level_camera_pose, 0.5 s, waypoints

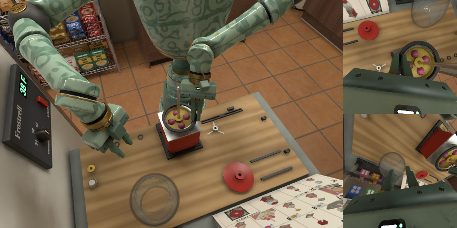R -151 529 240, 24 96 -12, 44 0 90, 31. L 60 602 382, -7 84 -54, -98 3 18, 8. Base. Camera 792, -3 84 55, 100 4 0
R462632310524596488544500590031 L515651345493584446402503518008 B500500500

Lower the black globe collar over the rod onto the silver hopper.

L515651345493584446402503518000
